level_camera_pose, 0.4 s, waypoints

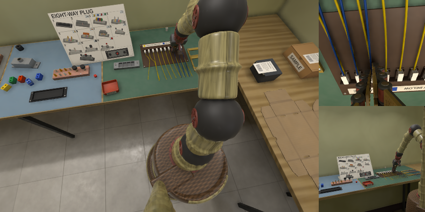R 100 705 761, -7 88 47, -99 0 -15, 1. Base. Camera 736, 0 91 42, 100 0 0
R525676440493588547401500485001 B500500500

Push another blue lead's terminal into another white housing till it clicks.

R525676440493589546401500485006
